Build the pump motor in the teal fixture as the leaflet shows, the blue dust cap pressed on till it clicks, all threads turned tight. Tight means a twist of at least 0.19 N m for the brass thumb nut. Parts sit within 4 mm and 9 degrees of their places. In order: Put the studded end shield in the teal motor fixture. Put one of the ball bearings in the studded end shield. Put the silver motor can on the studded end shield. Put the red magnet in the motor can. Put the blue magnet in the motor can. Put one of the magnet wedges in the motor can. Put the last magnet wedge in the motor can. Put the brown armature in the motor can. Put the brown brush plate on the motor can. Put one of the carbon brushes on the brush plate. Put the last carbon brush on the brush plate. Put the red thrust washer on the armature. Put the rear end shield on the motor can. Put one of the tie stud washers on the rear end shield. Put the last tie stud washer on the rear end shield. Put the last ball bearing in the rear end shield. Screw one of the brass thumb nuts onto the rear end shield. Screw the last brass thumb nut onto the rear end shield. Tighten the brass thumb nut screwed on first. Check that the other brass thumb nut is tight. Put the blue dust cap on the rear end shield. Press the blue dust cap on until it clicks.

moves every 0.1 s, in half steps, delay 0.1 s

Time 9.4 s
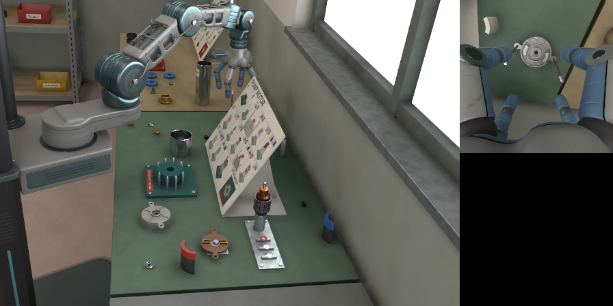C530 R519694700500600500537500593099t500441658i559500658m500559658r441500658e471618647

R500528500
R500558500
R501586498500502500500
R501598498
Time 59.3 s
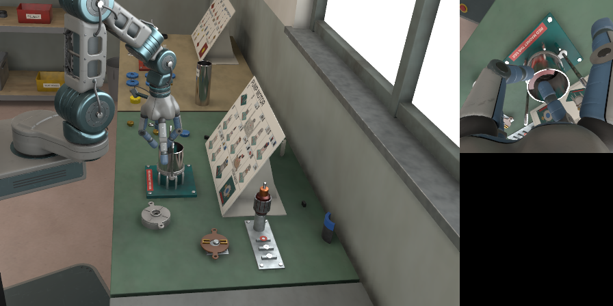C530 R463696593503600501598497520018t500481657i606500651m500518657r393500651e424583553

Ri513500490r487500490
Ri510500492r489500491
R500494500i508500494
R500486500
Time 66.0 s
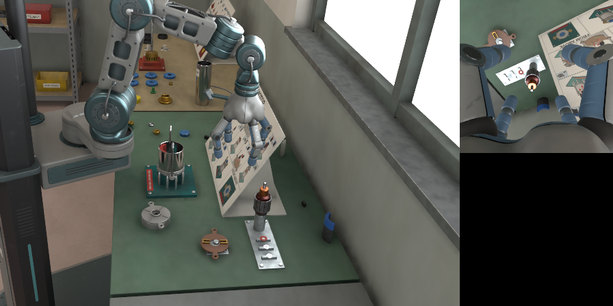C530 R521672548500600500587500550104t500439657i561500658m500562658r439500658e452585552

R584528442498480499500
R591534455498480499500e586546477
R594540473498480499500e588554484
R595544487500482497500
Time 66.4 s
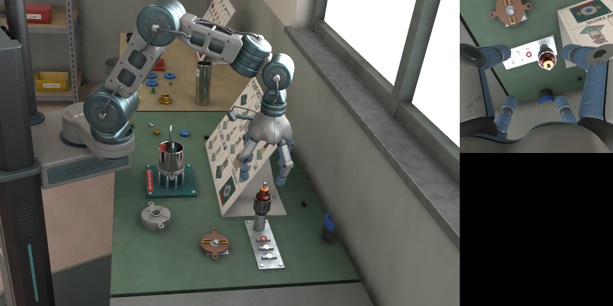C530 R537677534499600500579501562104t500439657i561500658m500562658r439500658e470593547

R599546506500486497500
R598548516498488499500
R592554526498490499500
R586560531498494496500
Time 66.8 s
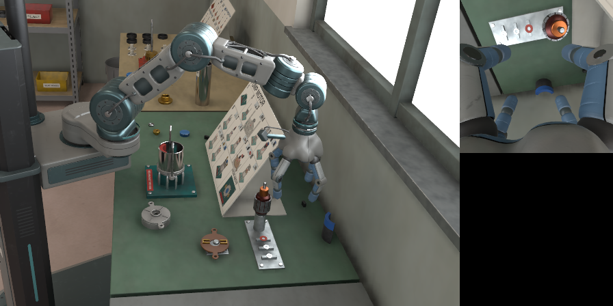C530 R557687533499600501571500570104t500439657i561500658m500562658r439500658e489606547

R566562530498496496500
R545560524
R524554515
R511546509
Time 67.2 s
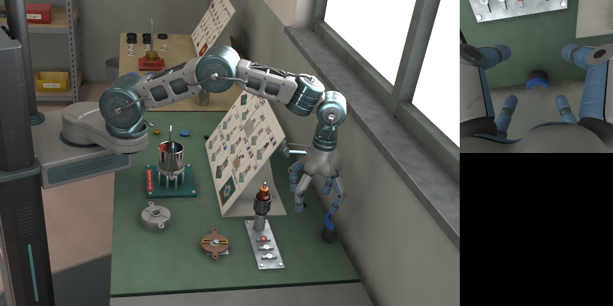C530 R571700538499600500568500573104t500439657i561500658m500562658r439500658e502619551

R503526505
hold
hold
R500500500
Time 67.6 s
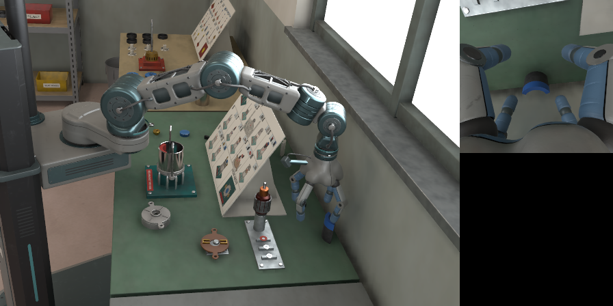C530 R573706539500600500568500573104t500439657i561500658m500562658r439500658e504622551

R501504498
R504520498501498496500
R506536499500496490500
R507546498500496487500
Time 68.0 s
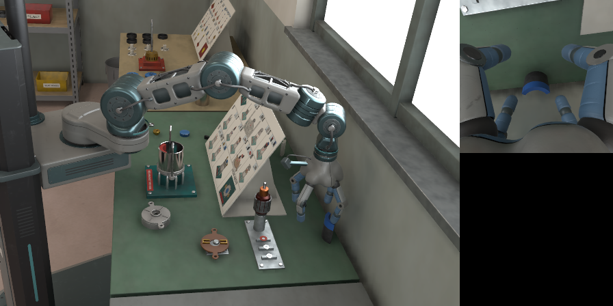C530 R573708539502600500568499573104t500439657i561500658m500562658r439500658e504622551

R510550500501494486500
R510550498501496486500
R510544498502496488500e494516488
R507534498500496490500e496516489
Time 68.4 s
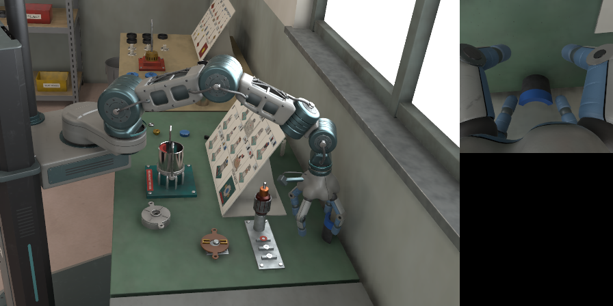C530 R575718538511599501565492575104t500439657i561500658m500562658r439500658e503624549

R506526499501498493500
R503520500499498494500
R503514500
R501506498501500498500
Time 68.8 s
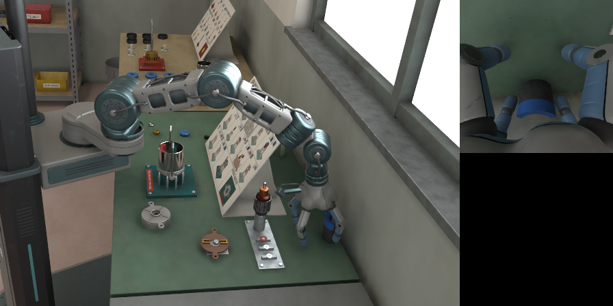C530 R577724538516599501563489577104t500439657i561500658m500562658r439500658e503627547

hold
R500500500
hold
hold
hold
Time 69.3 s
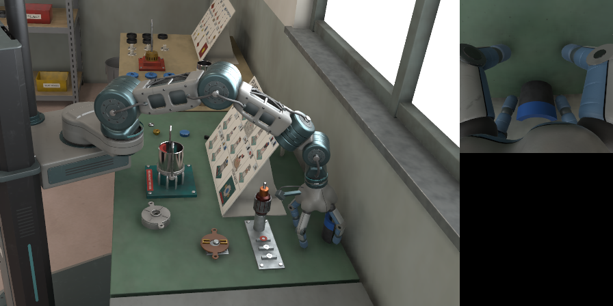C530 R577725538517599502563488577104t500439657i561500658m500562658r439500658e503627547

Rm500488500r512500500
hold
hold
Rm500494499
Rm500492499r507500499
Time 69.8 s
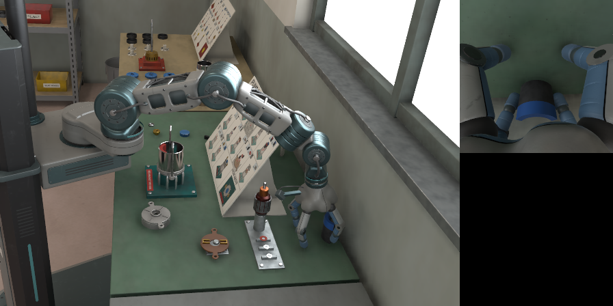C530 R577725538517599502563488577095t500439657i561500658m500553658r447500658e503627547

Rm500489498r510500498
Rm500488498r512500498
Rm500487498r514500498
Rm500486498
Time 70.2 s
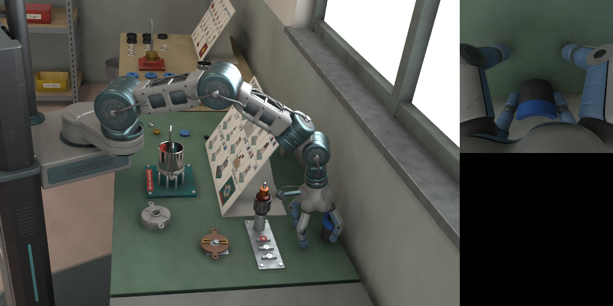C530 R577725538517599502563488577090t500439657i561500658m500547657r452500657e503627547

Rm500497500r507500499
Rm500506501r497500501
Rm500509502r492500502
Rm500508501r491500501
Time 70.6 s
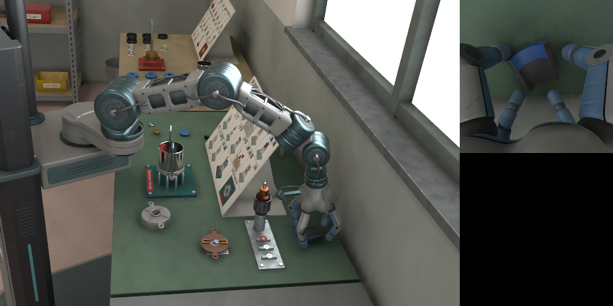C530 R577725538517599502563488577086t500438657i561500658m500543657r459500656e503627547

hold
Rm500503500r496500500
R502498501
hold
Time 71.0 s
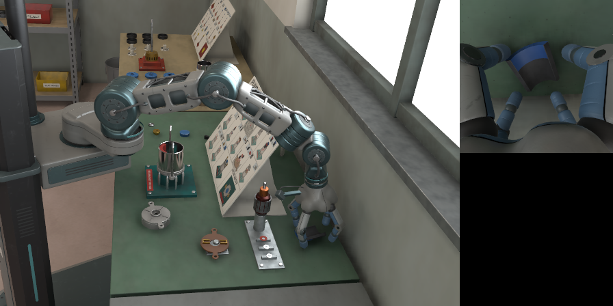C530 R577725538517599502563488577092t500438657i561500658m500549657r451500657e503627547

hold
hold
R497496500
R496488499
R495478496
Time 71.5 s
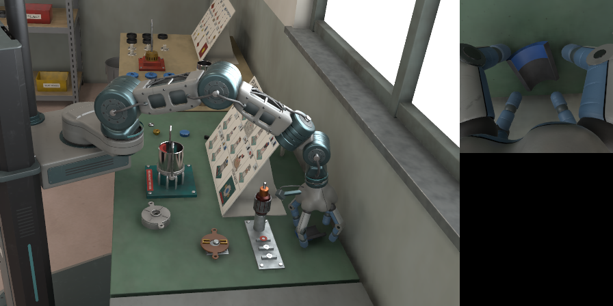C530 R577725538517599502563488577092t500438657i561500658m500549657r451500657e503627547

R494470495
R491472495500506503500
R491476492501514506500
R491478492499516507500
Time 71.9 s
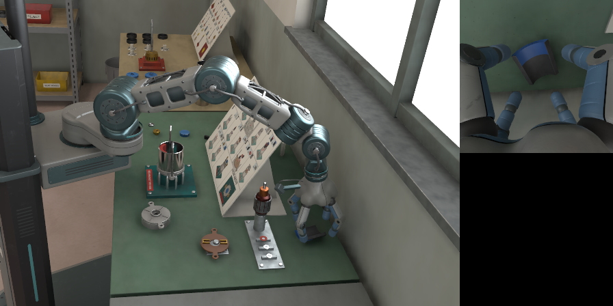C530 R576719537517599502564488576092t500438657i561500658m500549657r451500657e501623547

R491478492499516507500
R489482491501518508500
R488488490501520508500
R488490490501520508500
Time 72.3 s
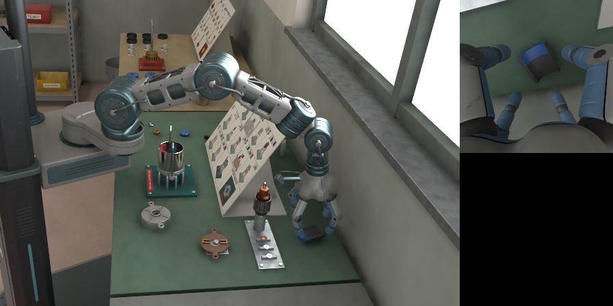C530 R573715535512599500574491567092t500438657i561500658m500549657r451500657e501621547

R486488491501518508500
R486490489501518508500
R488494490501518508500
R488498490501520508500
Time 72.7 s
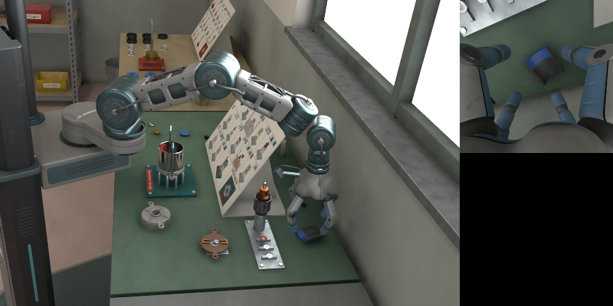C530 R570713533505600500583496556092t500438657i561500658m500549657r451500657e501621547

R489498491501518508500
R494498492501510506500
hold
hold
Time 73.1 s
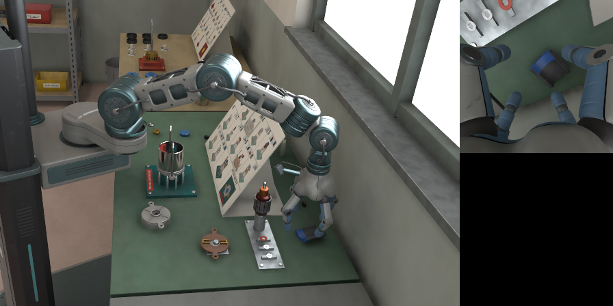C530 R568712531500600500589500546092t500438657i561500658m500549657r451500657e502622547

R499500502500500500500
hold
Rt500512500i488500499m500513500r509500500
Rt500519500i488500500m500514500
Ri488500500m500514500
Ri491500501m500513500r508500500
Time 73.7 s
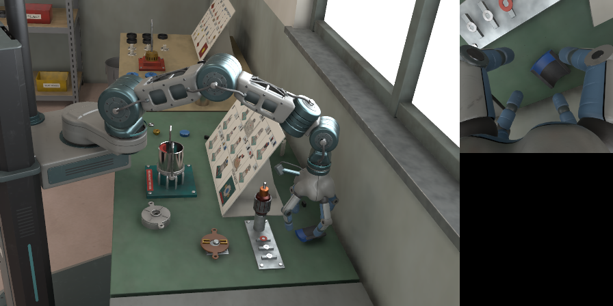C530 R568712531500600500589500545090t500448658i554500658m500557658r456500657e502622547

Ri491500500m500510500r507500500
Ri490500500m500508500
Ri490500500
Ri491500500
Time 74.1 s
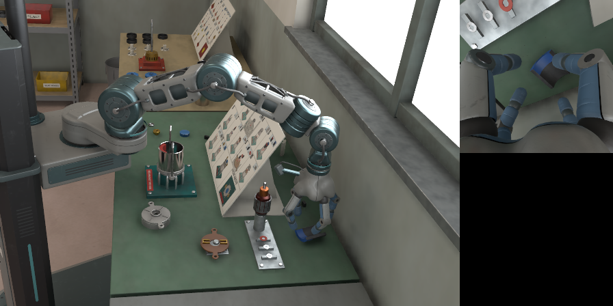C530 R568712531500600500589500545094t500457658i543500658m500570658r464500657e502622547

hold
hold
hold
R500500503
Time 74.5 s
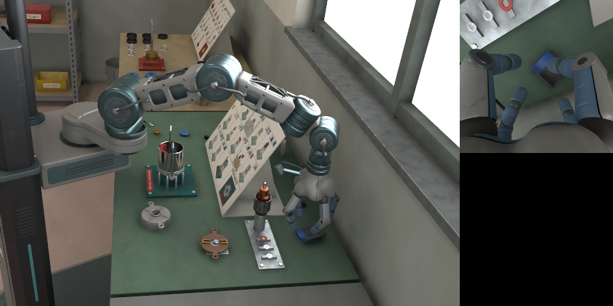C530 R568712531500600500589500545096t500457658i535500658m500572658r465500657e502622547

R502500504 B501500498
R501500506 B501500495
R499500507500498500500 B501500492
R499500507 B502500490
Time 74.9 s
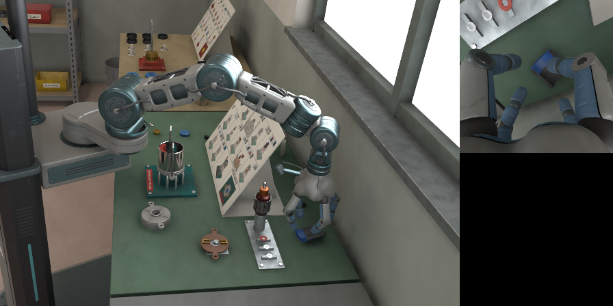C530 R568712531500600500589500545096t500457658i534500658m500572658r465500657e502622547

R500500510500498500500 B503500488
R502500520500496500500 B503500487
R501498524500496500500 B503500485
R501498527500494500500 B504500483
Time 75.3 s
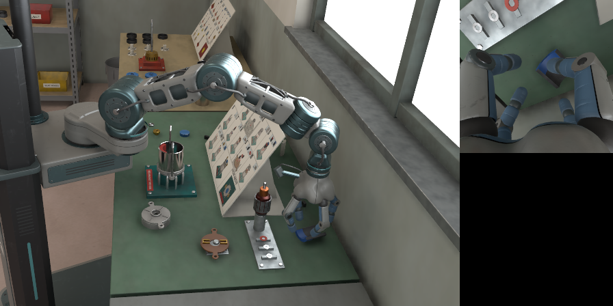C530 R567712528500600500590500544096t500457658i534500658m500572658r465500657e502621545

R503500531500494500500 B505500481
R504500537500494500500 B505500480
R504500539500492500500e497498516 B504500479
R504500542500492500500 B504500478
